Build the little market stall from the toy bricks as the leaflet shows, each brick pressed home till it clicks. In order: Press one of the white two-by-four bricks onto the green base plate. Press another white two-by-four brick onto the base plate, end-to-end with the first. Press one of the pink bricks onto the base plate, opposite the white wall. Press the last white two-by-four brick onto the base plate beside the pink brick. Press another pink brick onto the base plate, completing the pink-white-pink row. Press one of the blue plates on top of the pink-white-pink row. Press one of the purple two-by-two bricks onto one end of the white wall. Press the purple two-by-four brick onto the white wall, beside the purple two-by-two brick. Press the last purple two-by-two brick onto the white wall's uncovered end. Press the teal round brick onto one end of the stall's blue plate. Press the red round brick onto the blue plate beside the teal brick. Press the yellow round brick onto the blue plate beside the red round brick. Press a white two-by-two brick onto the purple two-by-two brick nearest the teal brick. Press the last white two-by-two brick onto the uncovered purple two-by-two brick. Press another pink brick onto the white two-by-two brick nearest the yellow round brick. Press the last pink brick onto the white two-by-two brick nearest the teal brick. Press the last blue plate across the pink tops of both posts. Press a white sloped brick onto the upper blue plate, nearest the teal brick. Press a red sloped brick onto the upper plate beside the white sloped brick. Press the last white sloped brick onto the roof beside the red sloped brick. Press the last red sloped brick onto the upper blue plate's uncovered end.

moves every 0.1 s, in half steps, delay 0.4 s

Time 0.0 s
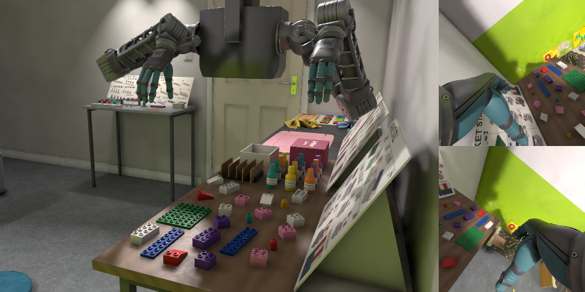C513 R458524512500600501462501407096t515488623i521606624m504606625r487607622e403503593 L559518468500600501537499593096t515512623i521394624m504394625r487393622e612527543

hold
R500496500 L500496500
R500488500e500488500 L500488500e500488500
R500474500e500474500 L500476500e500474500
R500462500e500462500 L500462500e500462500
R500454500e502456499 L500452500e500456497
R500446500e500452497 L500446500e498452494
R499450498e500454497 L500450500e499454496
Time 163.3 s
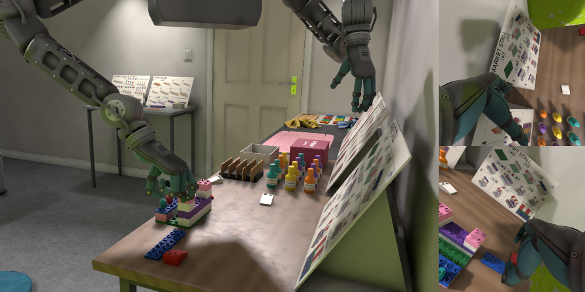C513 R474576435500600500593500463028t516517607i516576608m506544574r490540566e383472467 L587520501484588544470453583096t515512623i521394624m504394625r487393622e610481587

R500524500
R500514500
hold
hold
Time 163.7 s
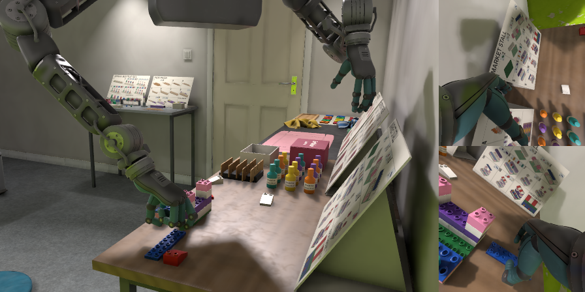C513 R474591435500600500593500464026t516519607i516576608m506544574r490540566e390479466 L587520501484588544470453583096t515512623i521394624m504394625r487393622e610481587

hold
hold
hold
hold
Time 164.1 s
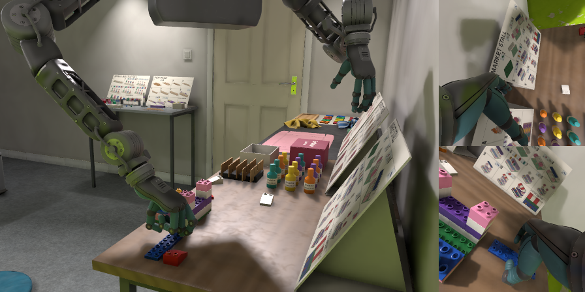C513 R474593435500600500593500463026t516519607i516576608m506544574r490540566e392481466 L587520501484588544470453583096t515512623i521394624m504394625r487393622e610481587

R498512501500498500500
R497522500
R499524498
R500520497
R500518500
R500512500
R498508501
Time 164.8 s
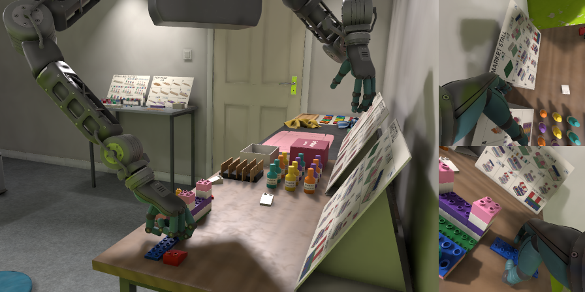C513 R473596435500600500593500464026t516519607i516576608m506544574r490540566e394482465 L587520501484588544470453583096t515512623i521394624m504394625r487393622e610481587

hold
R498508501
hold
Ri500501501
hold
Rt501505500i501495501
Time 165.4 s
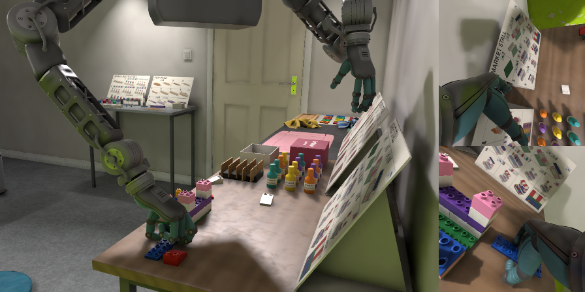C513 R474598435500600500593500464026t516519606i516575607m506544574r490540566e396483465 L587520501484588544470453583096t515512623i521394624m504394625r487393622e610481587

R498506501t501508501i500496501
R498502501t501507499i501493498m500500498r500500499
Rt501513496i502487495m500500497r500500497
R500502503t502517493i503483492m500500497
Rt501516494i502486494m500500497r500500497
R501500502t502518494i503484494m500500497r500500497
R500494500m500500497
